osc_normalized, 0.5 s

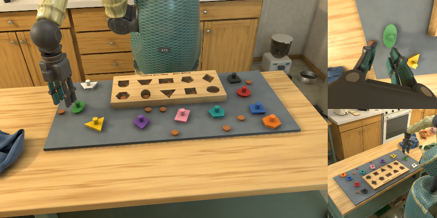R 713 -331 89, -1 0 -100, 32 95 0, 36. Base. Camera 1520 51 645, -80 -4 -60, -3 100 -2

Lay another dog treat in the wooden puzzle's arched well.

[0.087, -0.226, -0.078, 0.000, 0.000, 0.000, 0.36, 0.000, 0.000, 0.000]
